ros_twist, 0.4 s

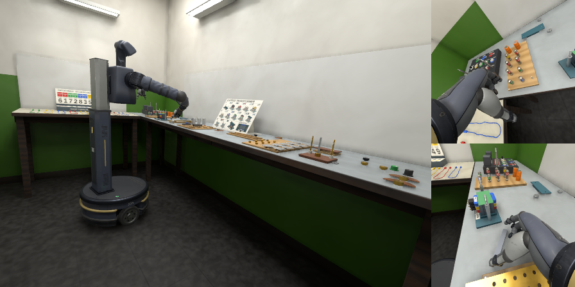R 538 -36 857, -44 38 -82, 65 76 0, 65, tips 15 -7 124, 15 101 125, 6 43 74, -10 40 66, -22 39 60. L 454 395 1027, 0 0 -100, -99 -15 0, 62, tips 15 5 125, 15 -99 126, 6 -44 74, -10 -40 66, -21 -39 60. Base. Camera -721 -1656 1025, 76 62 -19, 64 -76 8

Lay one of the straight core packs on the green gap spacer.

right_twist: {linear: {x: 0.003, y: 0.000, z: -0.052}, angular: {x: -0.02, y: -0.01, z: 0.00}}
right_gripper: {position: 0.064}
right_thumb: {thumb_x: 0.000, thumb_y: 0.000, thumb_z: 0.000}
right_index: {index_x: 0.000, index_y: 0.000, index_z: 0.000}
right_middle: {middle_x: 0.000, middle_y: 0.000, middle_z: 0.000}
right_ring: {ring_x: 0.000, ring_y: 0.000, ring_z: 0.000}
right_little: {little_x: 0.000, little_y: 0.000, little_z: 0.000}
left_twist: {linear: {x: 0.000, y: 0.000, z: 0.000}, angular: {x: 0.00, y: 0.00, z: 0.00}}
left_gripper: {position: 0.061}
left_thumb: {thumb_x: 0.000, thumb_y: 0.000, thumb_z: 0.000}
left_index: {index_x: 0.000, index_y: 0.000, index_z: 0.000}
left_middle: {middle_x: 0.000, middle_y: 0.000, middle_z: 0.000}
left_ring: {ring_x: 0.000, ring_y: 0.000, ring_z: 0.000}
left_little: {little_x: 0.000, little_y: 0.000, little_z: 0.000}
cmd_vel: {linear: {x: 0.000, y: 0.000}, angular: {z: 0.000}}
